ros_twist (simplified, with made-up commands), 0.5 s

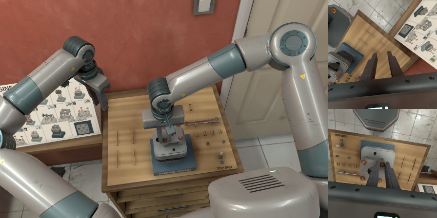R 435 127 228, 1 0 -100, 0 100 0, 17. L 585 348 284, 0 0 -100, 69 73 0, 32. Base. Camera -5 151 1017, 59 -4 -81, -12 -99 -4

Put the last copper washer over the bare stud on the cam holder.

right_twist: {linear: {x: 0.001, y: 0.001, z: 0.000}, angular: {x: -0.01, y: 0.00, z: 0.00}}
right_gripper: {position: 0.027}
left_twist: {linear: {x: -0.005, y: -0.022, z: -0.001}, angular: {x: 0.00, y: 0.00, z: 0.04}}
left_gripper: {position: 0.026}
cmd_vel: {linear: {x: 0.000, y: 0.000}, angular: {z: 0.000}}
